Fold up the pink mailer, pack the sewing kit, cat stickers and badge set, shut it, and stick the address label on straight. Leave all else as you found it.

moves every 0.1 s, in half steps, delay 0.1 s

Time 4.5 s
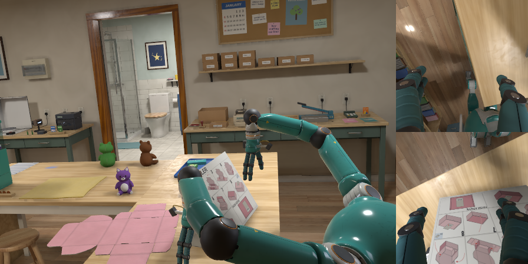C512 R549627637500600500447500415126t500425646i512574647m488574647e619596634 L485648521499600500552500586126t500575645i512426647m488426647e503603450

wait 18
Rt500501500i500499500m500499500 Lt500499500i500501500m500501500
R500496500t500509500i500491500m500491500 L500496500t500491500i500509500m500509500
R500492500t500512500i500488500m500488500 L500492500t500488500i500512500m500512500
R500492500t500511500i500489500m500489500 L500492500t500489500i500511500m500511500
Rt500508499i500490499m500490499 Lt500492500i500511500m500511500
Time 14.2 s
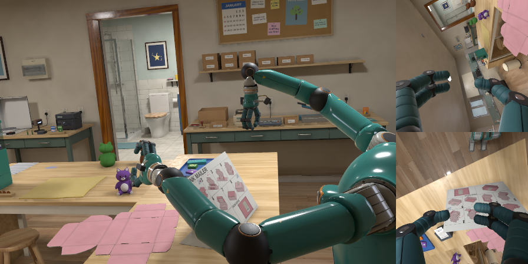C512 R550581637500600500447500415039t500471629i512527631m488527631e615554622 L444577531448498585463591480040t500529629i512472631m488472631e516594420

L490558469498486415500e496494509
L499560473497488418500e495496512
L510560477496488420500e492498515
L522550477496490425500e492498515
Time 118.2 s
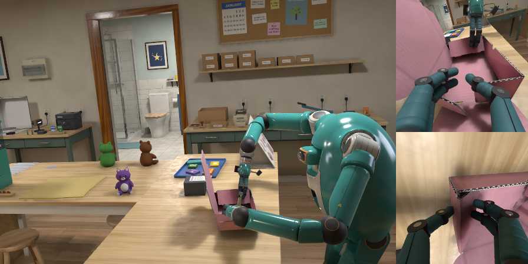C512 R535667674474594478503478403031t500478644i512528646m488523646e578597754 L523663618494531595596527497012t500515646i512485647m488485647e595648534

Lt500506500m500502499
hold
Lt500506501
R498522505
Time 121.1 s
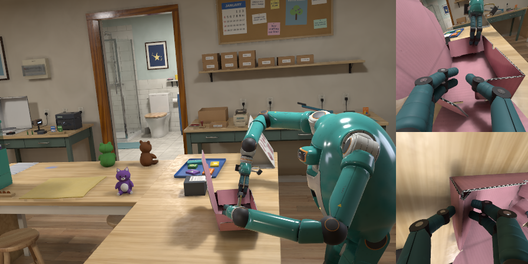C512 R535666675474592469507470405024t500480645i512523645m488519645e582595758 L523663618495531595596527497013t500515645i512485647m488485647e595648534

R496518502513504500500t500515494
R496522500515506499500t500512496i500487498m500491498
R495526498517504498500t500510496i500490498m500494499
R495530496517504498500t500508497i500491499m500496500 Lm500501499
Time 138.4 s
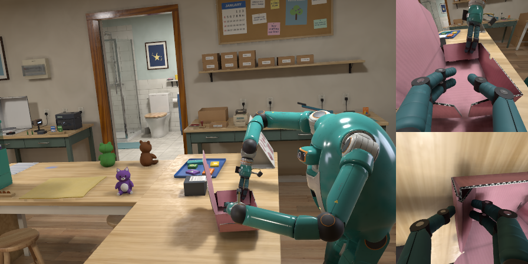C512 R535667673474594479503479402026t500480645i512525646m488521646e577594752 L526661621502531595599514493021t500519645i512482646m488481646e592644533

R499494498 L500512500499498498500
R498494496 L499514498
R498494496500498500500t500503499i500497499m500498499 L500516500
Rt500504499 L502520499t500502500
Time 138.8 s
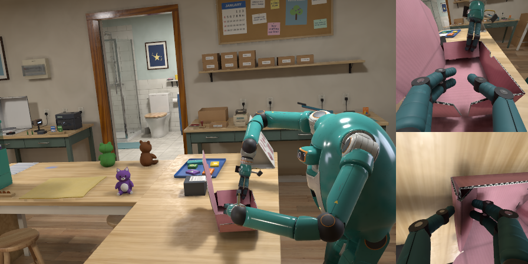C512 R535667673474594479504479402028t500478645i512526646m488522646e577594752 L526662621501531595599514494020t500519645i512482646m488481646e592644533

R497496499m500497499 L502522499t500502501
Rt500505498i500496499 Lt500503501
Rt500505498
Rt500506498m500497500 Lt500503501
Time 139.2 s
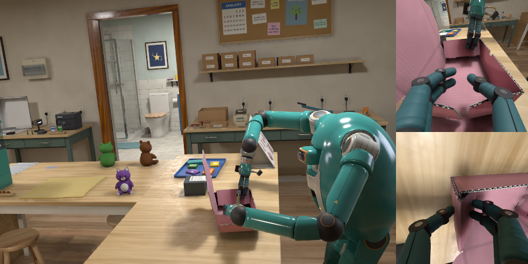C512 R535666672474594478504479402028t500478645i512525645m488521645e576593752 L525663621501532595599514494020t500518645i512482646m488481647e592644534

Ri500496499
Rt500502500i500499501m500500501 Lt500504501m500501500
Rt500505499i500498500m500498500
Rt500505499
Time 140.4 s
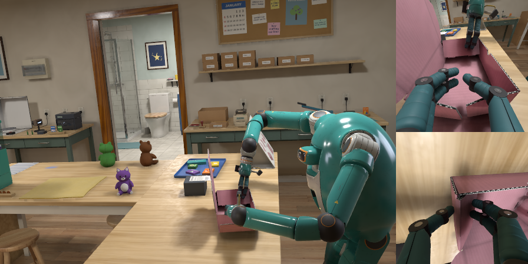C512 R535666672474594478504479402030t500478646i512526647m488522646e576593752 L526664621501533595599514494007t500510645i512486646m488486647e593644533

Rm500500499 L504516500i500504501m500506500
L504516500i500505500m500506500
Lt500499500i500502499m500502499
Ri500499499 Lt500489494i500510495m500511495
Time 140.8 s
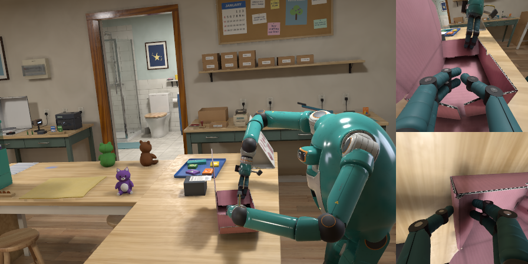C512 R535666672474594478505479402031t500477646i512526647m488522646e576593752 L527664621501532595599514494000t500505646i512492647m488491648e593645533

Lt500479488i500517492m500518491
Lt500474482i500521489m500523488
Lt500477484
Rt500503499
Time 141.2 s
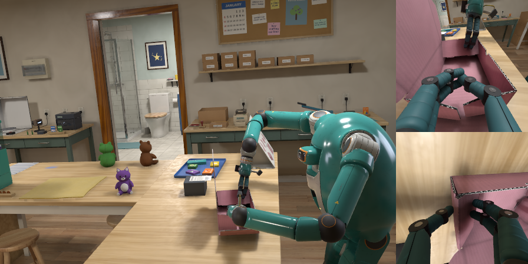C512 R535666672474594478504479402031t500477646i512527647m488522646e576593752 L527664621501532595599514494000t500500643i512497645m488496645e593645533

Rt500504499i500498500m500499500
R500504500t500506498i500496500m500498500
R499508498503502501500t500509497i500494499m500495499 Lt500480486
R499514498504502500500t500512496i500491498m500493498
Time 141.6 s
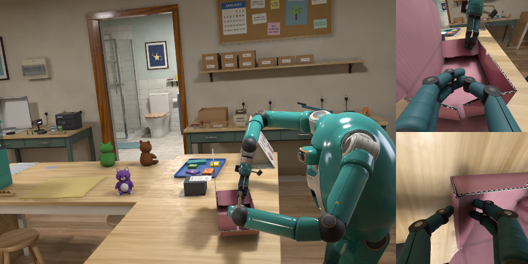C512 R535666672474594478504479402030t500478646i512526647m488522646e577593752 L527664621501532595599514494000t500499642i512498645m488497645e593645533

R498516496506502499500t500510497
R500518496506502499500t500507498i500495499m500495499
R499520494506500499500t500504499i500498500m500498500
R498520492504500500500t500502500i500501500m500501501
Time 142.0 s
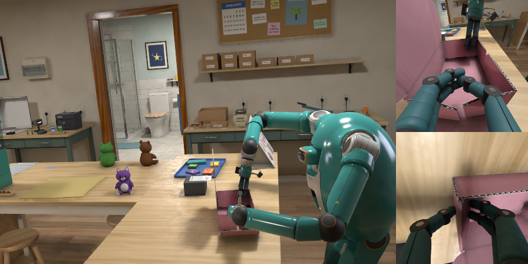C512 R535668673473595484503484401020t500482644i512520645m488517645e575594750 L527664621501532595599514494000t500499642i512498645m488497645e593645533

R499514494t500501500i500503500m500502501
Rt500501501i500503501m500503501
R500506496t500501500i500503501
R500506496
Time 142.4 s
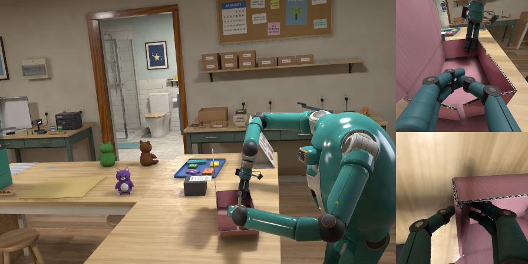C512 R534670672473595485503485401025t500480645i512523646m488520646e574595749 L527664621501532595599514494000t500499642i512498645m488497645e593645533

hold
hold
R499504498t500506498i500497499m500497499
R500504500t500515495i500490497m500490497
R499504503t500525489i500482494m500482494
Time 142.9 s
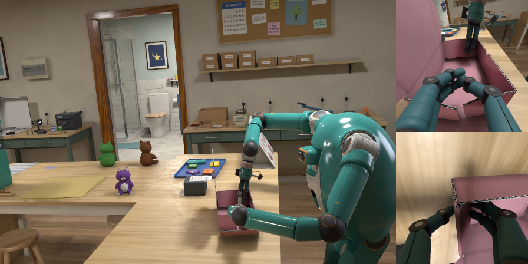C512 R534670672473595485503485401027t500479645i512524646m488521646e574595749 L527664621501532595599514494000t500499642i512498645m488497645e593645533

R499502503t500528487i500480493m500480492
R500500500497500499500t500526487i500483494m500481493
R501500497493498499500m500481492
R502502499484494499500t500522489i500484494
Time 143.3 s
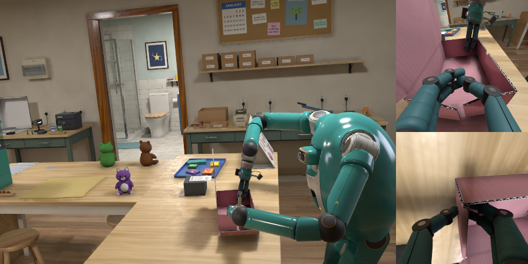C512 R534671674473595485502485401012t500487643i512516644m488515645e575595750 L527664621501532595599514494000t500499642i512498645m488497645e593645533

R501502502472492499500
R501502502466492500500e540508546
R502502504462490502500
R502504504462490500500t500519490i500482492m500479490
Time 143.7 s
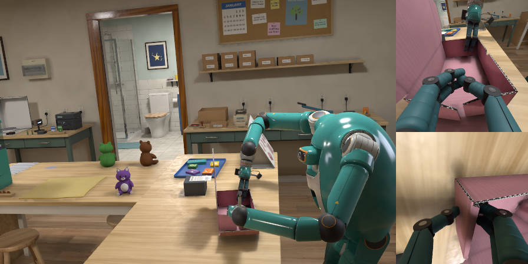C512 R535671674474592471506472404010t500489642i512517645m488515646e581597757 L527664621501532595599514494000t500499642i512498645m488497645e593645533

R500504504462490500500
R500504504462490500500t500516493i500480490m500477489
R500504504466490500500
R498500501491498500500t500514495i500478489m500475487
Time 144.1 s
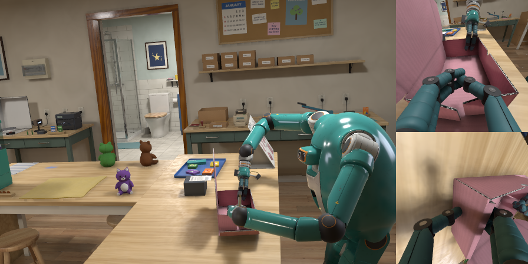C512 R535671675477581446513448416009t500492640i512519647m488517647e589601765 L527664621501532595599514494000t500499642i512498645m488497645e593645533

R500494496518504500500e478470484
R500492491531508499500
R500498491533510498500
R498500492533510498500
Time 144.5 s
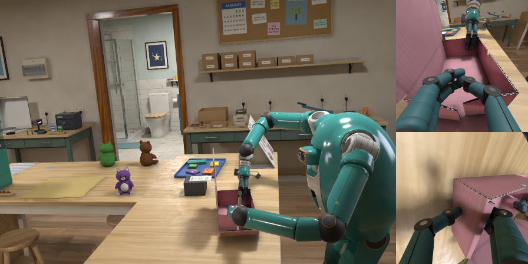C512 R535671675476584451512452413009t500492641i512518646m488517647e587597763 L527664621501532595599514494000t500499642i512498645m488497645e593645533

R496500493531508499500
R497500495521506500500
Rt500517492i500482491m500479489
hold
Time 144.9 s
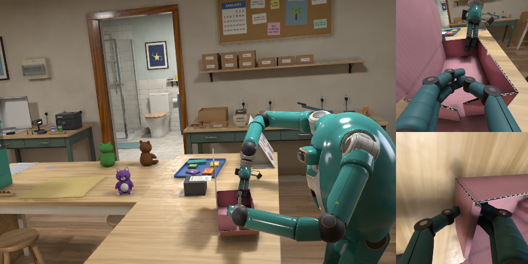C512 R535671674474592471506472404009t500489643i512516645m488514646e579594756 L527664621501532595599514494000t500499642i512498645m488497645e593645533

hold
hold
L505486504502500504500t500483489i500514492m500515492
L507462510501502506500t500497496i500503497m500503497
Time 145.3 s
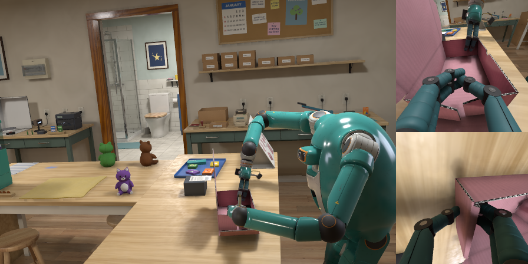C512 R535671674474592472506472404009t500489643i512516645m488514646e579594755 L527664621501533595599514494000t500499642i512498645m488497645e593645533

L502456517499504519500t500514502i500489501m500489501
L501474522495506530500t500520503i500484502m500485502
L499488528495506534500m500486502
L497492529496508536500
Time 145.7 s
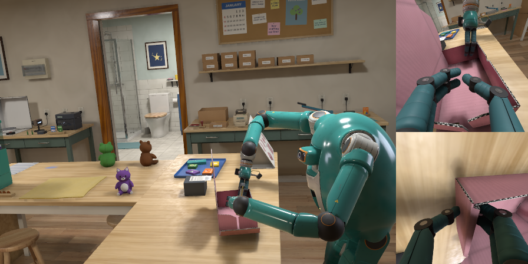C512 R535671674474592472506472404009t500489643i512516644m488514646e579594755 L527657625499535594595529490009t500513644i512487646m488487646e592643532

L497492529495508537500e490496507
L498492530494506535500i500499500
L498492530494506535500
L499492532494508535500
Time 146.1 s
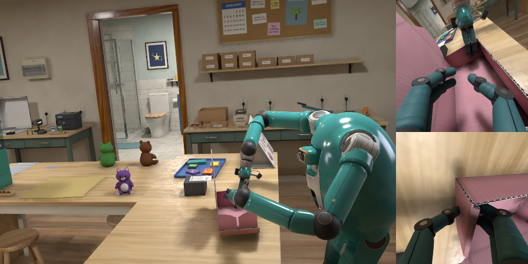C512 R535671674474592472506472404009t500489643i512516644m488514646e579594755 L526655631494538592583553484021t500519645i512481647m488482646e590642534

L496492531494506535500
L495492530494506535500
L497492529494506535500
L498490530494506535500
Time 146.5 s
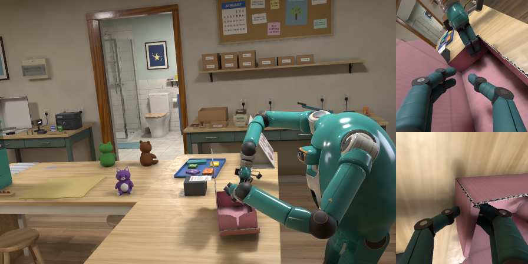C512 R535671674474592472506472404009t500489643i512516644m488514646e579594755 L525653638488541591565572476021t500519645i512482646m488482646e588643536

L498492530493506533500
L496492531495508534500
L496494531495508534500
Rt500516493m500478489 L498494530494506535500
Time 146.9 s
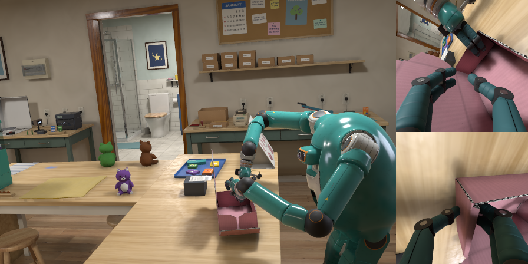C512 R535671674474592472506472404009t500489643i512516644m488514646e579594755 L524651645483541590543585470021t500519645i512482646m488482646e586643539

L497494529494506535500
L494494532494506535500
L491494543494506532500
L489494556495506530500
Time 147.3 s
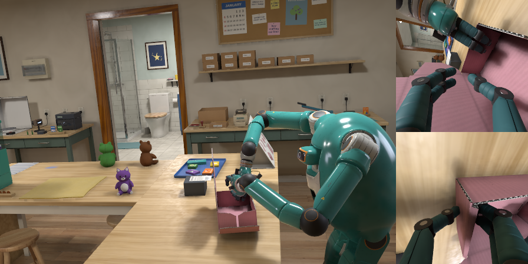C512 R535671674474592472506472404009t500489643i512515644m488514646e579594755 L524650651477540589521591464021t500519645i512482646m488482646e583643543

L484498572493504526500
L479498584495504525500
L475502590497504524500
L477508585496504522500
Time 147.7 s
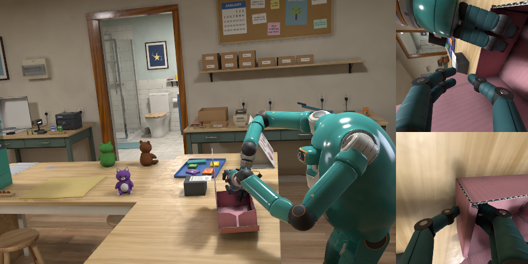C512 R535671674474592472506472404009t500489643i512515644m488514646e579594755 L519649668472538588498592460021t500519645i512482646m488482646e577644554

L486522555496502514500
L495534521
L500532500
L500522496
